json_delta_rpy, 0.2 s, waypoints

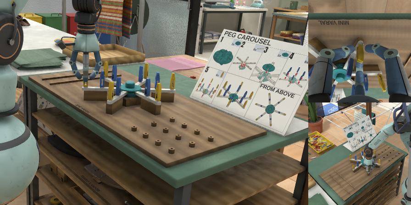R 357 213 940, 1 0 -100, 50 87 1, 28, tips 0 -21 146, 20 11 146, -20 11 146. Base. Camera -295 -907 1302, 62 71 -32, 77 -63 8

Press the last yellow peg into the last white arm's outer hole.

{"arm": {"position": {"x": 0.1, "y": 0.0, "z": 0.0}, "grip": 0.22, "thumb": {"thumb_x": 0.0, "thumb_y": -1.8, "thumb_z": 0.0}, "index": {"index_x": 0.8, "index_y": 1.6, "index_z": 0.5}, "middle": {"middle_x": 0.0, "middle_y": 0.6, "middle_z": 0.4}}}
